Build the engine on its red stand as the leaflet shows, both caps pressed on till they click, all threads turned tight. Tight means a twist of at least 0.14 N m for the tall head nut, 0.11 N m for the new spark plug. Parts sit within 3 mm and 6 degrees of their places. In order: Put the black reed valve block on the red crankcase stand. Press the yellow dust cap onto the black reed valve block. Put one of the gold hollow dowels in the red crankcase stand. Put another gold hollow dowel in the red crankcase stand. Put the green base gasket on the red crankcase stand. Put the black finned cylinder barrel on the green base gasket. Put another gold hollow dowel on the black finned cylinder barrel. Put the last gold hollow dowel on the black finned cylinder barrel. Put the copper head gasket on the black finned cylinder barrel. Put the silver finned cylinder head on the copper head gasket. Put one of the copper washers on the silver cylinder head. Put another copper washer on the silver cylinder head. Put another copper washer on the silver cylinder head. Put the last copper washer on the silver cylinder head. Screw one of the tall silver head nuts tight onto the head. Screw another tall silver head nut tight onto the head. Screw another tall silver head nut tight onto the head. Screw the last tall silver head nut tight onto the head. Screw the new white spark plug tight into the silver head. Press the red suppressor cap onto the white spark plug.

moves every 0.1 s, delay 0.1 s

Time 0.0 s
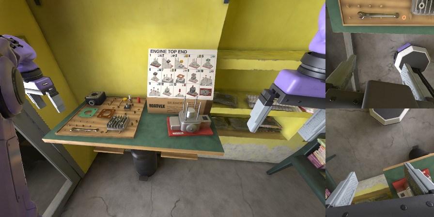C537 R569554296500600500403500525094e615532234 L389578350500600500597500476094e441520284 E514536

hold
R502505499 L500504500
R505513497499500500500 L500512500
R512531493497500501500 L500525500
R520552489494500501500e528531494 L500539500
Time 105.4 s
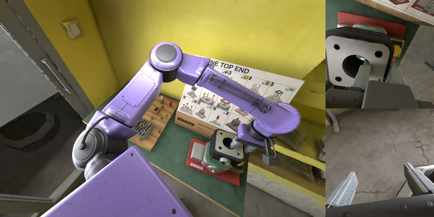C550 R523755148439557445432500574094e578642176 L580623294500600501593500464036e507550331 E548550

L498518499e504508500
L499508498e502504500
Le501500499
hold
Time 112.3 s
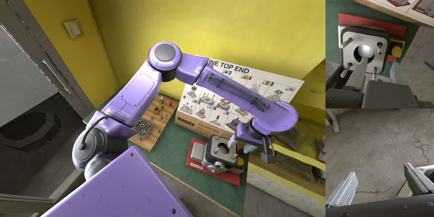C550 R523754148439557445432500574094e578642176 L579619296500600501593500464049e506549332 E548550

L460470509e462483513
L442496513500501501500e449495523
L429515517500502501474e439505528
L422528519e433514529
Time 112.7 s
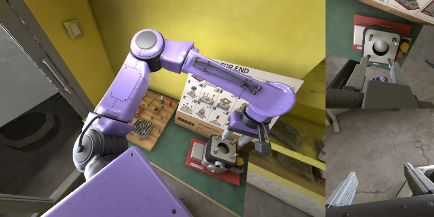C550 R523755149439557445432500574094e578642176 L567609299501600501593500464049e494543335 E548550

L420534521e427521527
L422538525500502501500e424530523
L426541530
L431544537500502501500
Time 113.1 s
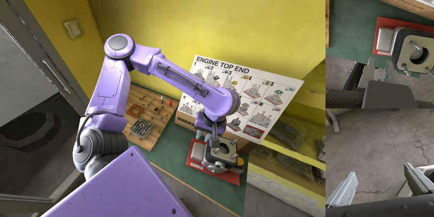C550 R523755148439557445432500574094e579642176 L542620306501600501592500462023e472548344 E548550

L436547543500502501500
L439549546499503501500
L440550548
L441549548500503501500
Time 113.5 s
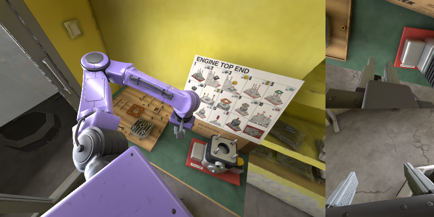C550 R523755148439557445432500574094e579642176 L522634320501600500591499460023e446562345 E548550

L443548547
L450542541501502501500
L459536533
L472533522
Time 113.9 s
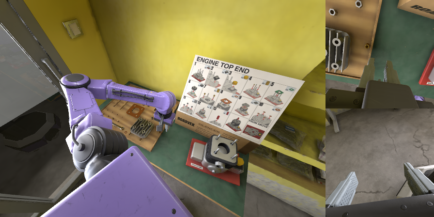C550 R523754148439557445432500574094e579642176 L505649335501600500590499457023e424577336 E548550

L483532513
L492524506
hold
hold
